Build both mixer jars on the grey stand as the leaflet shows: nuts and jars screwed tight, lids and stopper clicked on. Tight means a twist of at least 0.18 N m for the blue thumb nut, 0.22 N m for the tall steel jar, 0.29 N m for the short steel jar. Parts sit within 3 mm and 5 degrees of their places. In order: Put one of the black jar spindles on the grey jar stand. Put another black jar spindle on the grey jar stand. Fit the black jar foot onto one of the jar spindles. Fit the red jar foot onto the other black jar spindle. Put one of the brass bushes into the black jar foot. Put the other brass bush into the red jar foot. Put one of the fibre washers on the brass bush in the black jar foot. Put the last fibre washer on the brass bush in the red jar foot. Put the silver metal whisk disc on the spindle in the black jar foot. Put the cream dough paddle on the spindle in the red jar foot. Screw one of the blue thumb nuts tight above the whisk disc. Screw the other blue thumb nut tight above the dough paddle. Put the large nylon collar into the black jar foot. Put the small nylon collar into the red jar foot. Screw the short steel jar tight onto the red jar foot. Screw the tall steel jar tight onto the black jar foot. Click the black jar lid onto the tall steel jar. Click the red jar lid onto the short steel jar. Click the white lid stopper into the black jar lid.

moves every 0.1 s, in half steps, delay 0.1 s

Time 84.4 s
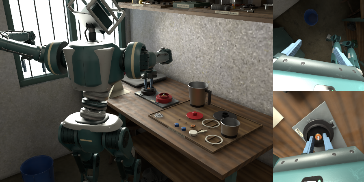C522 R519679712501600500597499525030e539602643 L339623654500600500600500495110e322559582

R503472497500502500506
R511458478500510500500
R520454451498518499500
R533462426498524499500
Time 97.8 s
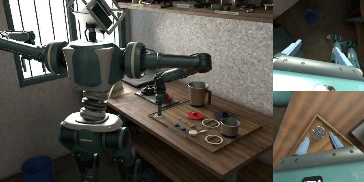C522 R531683622501600500507500600066e579593577 L339623654500600500600500495110e322559582

R500500500500500500500
R500502500
R500512500
R500522500
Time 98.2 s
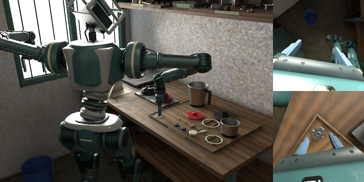C522 R531684622501600500507500600066e579594577 L339623654500600500600500495110e322559582

R500524500
R499522502
R500514500
hold
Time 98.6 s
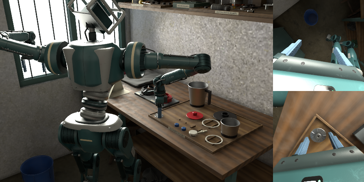C522 R531689622501600500507500600066e579595580 L339623654500600500600500495110e322559582

R500502500
R500502500500500500460
R500500500500500500460
R500500500500500500460
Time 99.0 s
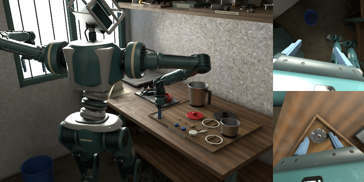C522 R531689622501600500507500600059e579595580 L339623654500600500600500495110e322559582

R500500500500500500460
R500500500500500500490
R500500500500500500490
R500500500500500500490
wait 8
R500486500
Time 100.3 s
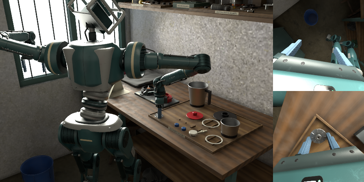C522 R531689622501600500507500600053e579595580 L339623654500600500600500495110e322559582

R499470502
R498448512500506500500
R497434529500512500500
R493446562500514500500e500482544
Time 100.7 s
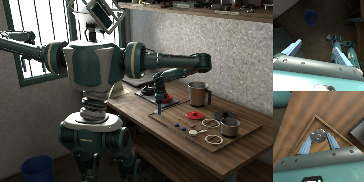C522 R531679625501600500512500599053e579593577 L339623654500600500600500495110e322559582

R487470591500516500500
R485484605498518499500
R485490608500520500500
R487490606502518501500
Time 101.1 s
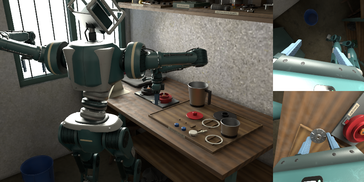C522 R528674646501600499525500597053e577591597 L339623654500600500600500495110e322559582

R487492606502518501500
R485494608501518498500
R484496606501518498500e459500580
R484494606503518500500e454498576 Le500500500
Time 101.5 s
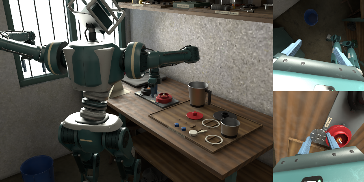C522 R525673669501600499538500593053e569592615 L339623654500600500600500495110e322558582

R485496608503518500500
R487498606500518500500
R485496608500518500500
R486498603503518500500
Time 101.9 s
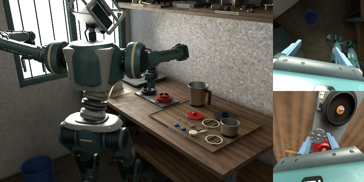C522 R522672692501600499550501586053e557593631 L339623654500600500600500495110e322559582

R487500599503518500500
R492500582501514498500
R492500559501510498500
R497500531
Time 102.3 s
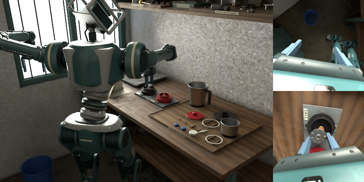C522 R519672710501600499560500580053e542597642 L339623654500600500600500495110e322559582

hold
hold
hold
hold
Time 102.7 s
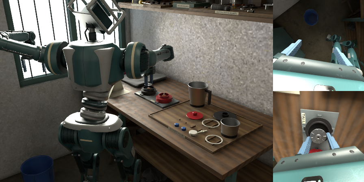C522 R519672711501600500560499580053e541597642 L339623654500600500600500495110e322559582

R500502500
R501504498500498500500
R501506498500484500500
R502506501500470500500
R500506503500464500500
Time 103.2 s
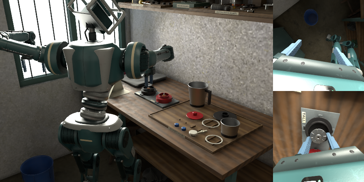C522 R520673711501600500550500586053e541597642 L339623654500600500600500495110e322559582

R499504502500464500500
R500504500500464500500
R500506500500464500500
R500508500500462500500
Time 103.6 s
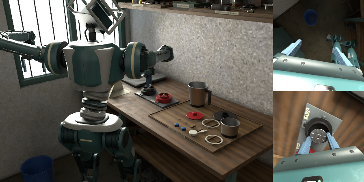C522 R520674711501600500525500597053e541598643 L339623654500600500600500495110e322559582

R499508502500464500500
R500508503500476500500
R502508501500488500500
R500508500
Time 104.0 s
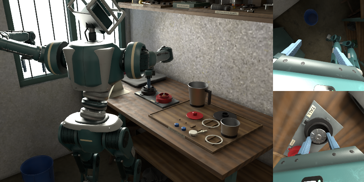C522 R520676712501600500506500600053e540600643 L339623654500600500600500495110e322559582

R500508500
R500506500
R500504500
hold
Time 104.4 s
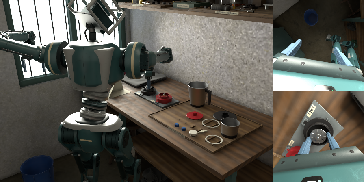C522 R520677712501600500506500600053e540600643 L339623654500600500600500495110e322559582

hold
hold
R501500498500500500510
R501500498500500500507
R500500500
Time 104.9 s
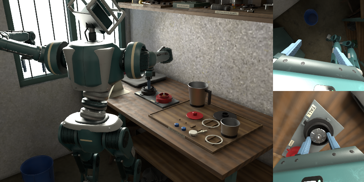C522 R520677711501600500506500600060e540600643 L339623654500600500600500495110e322559582

hold
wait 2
R500488500
R501474496
R509464474
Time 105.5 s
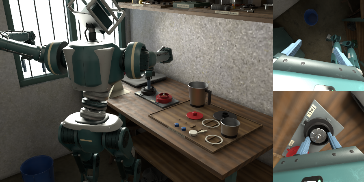C522 R520676711501600500506500600060e541599643 L339623654500600500600500495110e322559582

R520464449500502500500
R530478424499510502500
R533494408499520502500e578476435
R535500399500530500500
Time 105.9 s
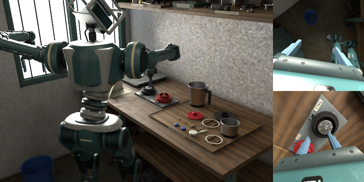C522 R524670699501600500511500599060e556593632 L339623654500600500600500495110e322559582

R535500399498538499500
R535500399497540500500
R535502399499540502500
R535502399499540502500
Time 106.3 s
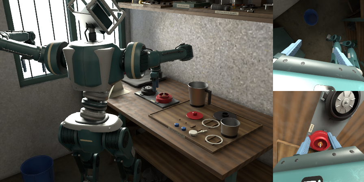C522 R531670677501600500537499593060e570591614 L339623654500600500600500495110e322559582

R535502399497540500500
R537502400498540499500
R535500402500540500500
R534500400500540500500
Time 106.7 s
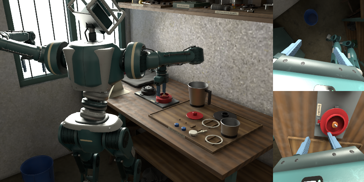C522 R539670656501600500563499578060e578591593 L339623654500600500600500495110e322559582

R534500400497538500500
R534502400497538500500
R535502402500540500500
R534500403500540500500
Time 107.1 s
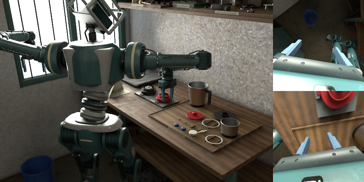C522 R546670634501600500583500556060e579591568 L339623654500600500600500495110e322559582

R534500403498538499500
R534502403498538499500
R534502403500538500500e452496379 Le500498500
R534504403499540502500e443496382
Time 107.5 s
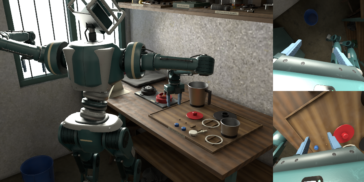C522 R554670613501600500596499529060e572589542 L339623654500600500600500495110e322559582

R534504403499540502500e432492394
R534506400500538500500e425484403
R535508402498538499500e423482412
R536512405498540499500e425480427
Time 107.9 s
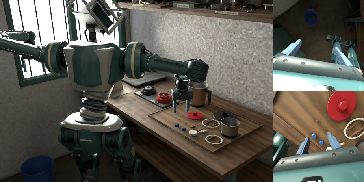C522 R561671591500600500600500500060e556586520 L339623654500600500600500495110e322559582

R536514405500540500500e427482441
R533520408500538500500e441472458
R528528417500536500500e469458484
R520534441500528500500e496458502
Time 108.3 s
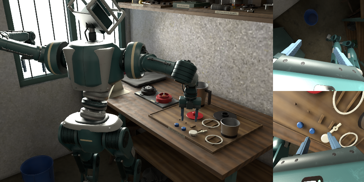C522 R568675570500600500596499471060e544580511 L339623654500600500600500495110e322559582

R514534465498520499500e516476516
R506522484498512499500e514490512
R501508496
R500500500500500500500
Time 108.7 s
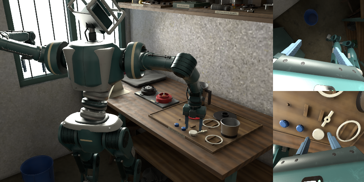C522 R571681563501600499591499458060e546577513 L339623654500600500600500495110e322559582

hold
hold
R500514500
R500528500
R502530501
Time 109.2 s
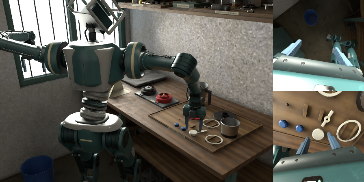C522 R571682563501600499591499459060e547578514 L339623654500600500600500495110e322559582

R500524503
R500514500
R498506499
hold
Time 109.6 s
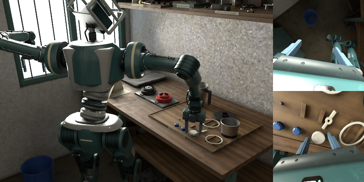C522 R571687564501600499591499459060e549579515 L339623654500600500600500495110e322559582

hold
R502500501500500500460
R502500501500500500460
R500500500500500500460
R500500500500500500460
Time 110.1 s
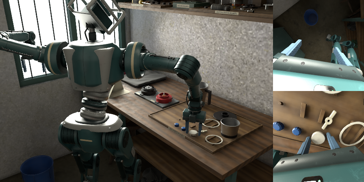C522 R571687564501600499591499459045e549580515 L339623654500600500600500495110e322559582

R500500500500500500460
R500500500500500500490
R500500500500500500490
R500500500500500500490
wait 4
R500488500
R498476499500504500500
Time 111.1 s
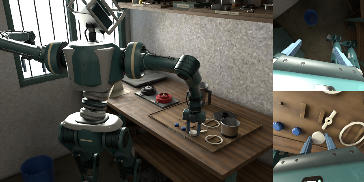C522 R571687564501600499591499459042e549579515 L339623654500600500600500495110e322559582

R501474493500524500500e487484494
R506478487500546500500e490476497
R510488479500556500500e499470507
R512498473500558500500e497478503
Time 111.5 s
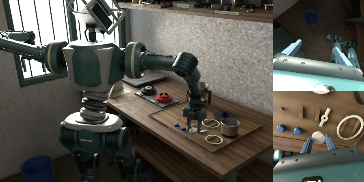C522 R572682562501600499579499439042e547574515 L339623654500600500600500495110e322559582

R512504473500558500500e497484500
R511506475500554500500e502486504
R508516481500544500500e506498505
R507522485500532500500e506510502
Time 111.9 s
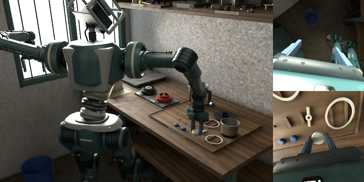C522 R574683556501600499548499412042e547572515 L339623654500600500600500495110e322559582

R504516493500516500500
hold
hold
hold
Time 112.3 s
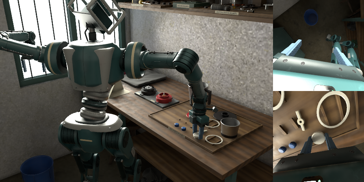C522 R575685555501600499538499408042e548573515 L339623654500600500600500495110e322559582

R502502501
R502506501
R500508500
R500508500
R500506500
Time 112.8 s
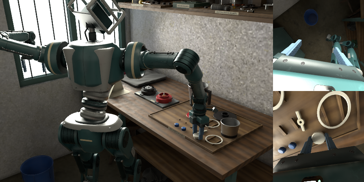C522 R575687555501600499539499408042e549574516 L339623654500600500600500495110e322559582

hold
R500500500
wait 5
R500500500500500500514
hold
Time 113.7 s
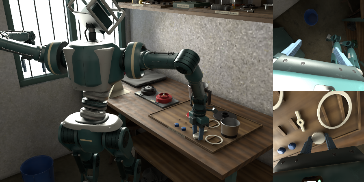C522 R575687555501600499539499408042e549574516 L339623654500600500600500495110e322559582

hold
hold
hold
hold
R500488500
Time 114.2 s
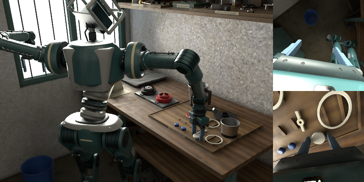C522 R575687555501600499539499408056e549574516 L339623654500600500600500495110e322559582

R500476500500496500500
R502470504500472500500
R505470507500446500512
R511478515500434500500e507484511
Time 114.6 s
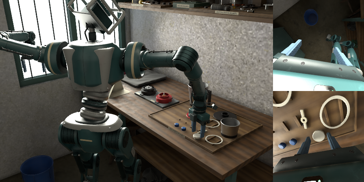C522 R575681556501600499557499418060e547569516 L339623654500600500600500495110e322559582

R515488523500434500500e514496512
R518494528500434500500e520502514
R518498528500432500500e525504521
R518502528500432500500e525504521
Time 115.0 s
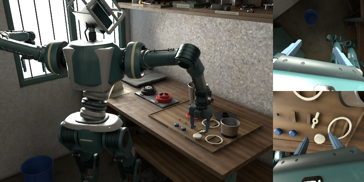C522 R579679561501600499589499455068e551569519 L339623654500600500600500495110e322559582

R518502528500432500500e523508519
R519504527500432500500e523508519
R519508527500432500500e525510521
R515514523500434500500e523512519
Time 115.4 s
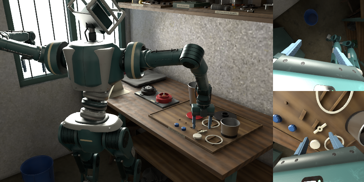C522 R583680567501600499600499504068e556571524 L339623654500600500600500495110e322559582

R511520517500438500500
R506514508500460500500
hold
R500500500
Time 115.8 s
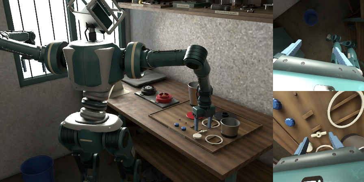C522 R585683569501600499594500534068e560572527 L339623654500600500600500495110e322559582

hold
R500502500
R502510501
R502520501
R500522503
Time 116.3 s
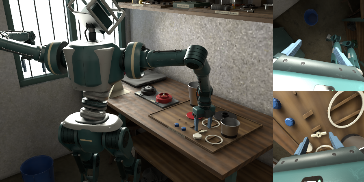C522 R585684569501600499594499534068e561573528 L339623654500600500600500495110e322559582

R500518500
R500510500
R500504500
R500502500
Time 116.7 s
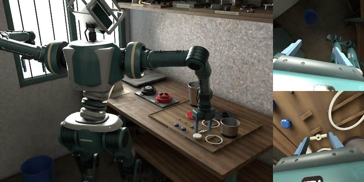C522 R585688570501600499594499534068e562574529 L339623654500600500600500495110e322559582

hold
hold
R500500500502500501460
R500500500502500501460
R500500500500500500460
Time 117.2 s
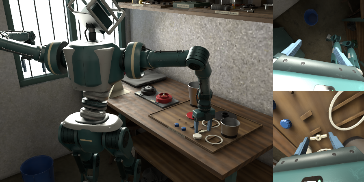C522 R585688570500600500594500534059e562574529 L339623654500600500600500495110e322559582

R500500500500500500490
R500500500500500500490
R500500500500500500490
hold
hold
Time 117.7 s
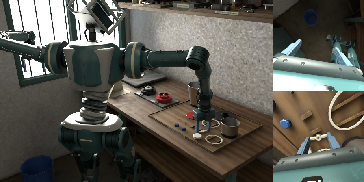C522 R585688570500600500594500534057e562574529 L339623654500600500600500495110e322559582

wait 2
R500486500
R497472503500498500500
R490460521500488500500e486490486
R483456546500478500500
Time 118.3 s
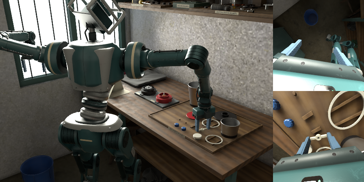C522 R584683571501600500593500537057e560572527 L339623654500600500600500495110e322559582

R471466572500470500500
R464482590500468500500
R462488598500468500500
R462490598500466500500
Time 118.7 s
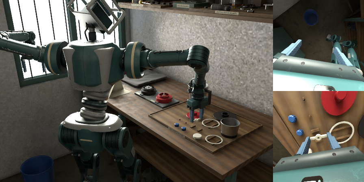C522 R577677590501600500582500557057e565575533 L339623654500600500600500495110e322559582

R460490597500466500500e539538553
R460490597500468500500e538540561
R462490598500468500500e536542572
R462492598502466501500
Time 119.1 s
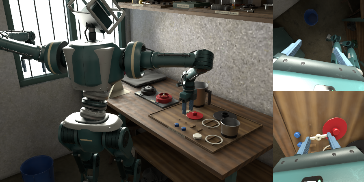C522 R569675611501600499565500576057e574583547 L339623654500600500600500495110e322559582

R463492597502466501500
R462490598500468500500
R462490598500468500500
R460492597500466500500
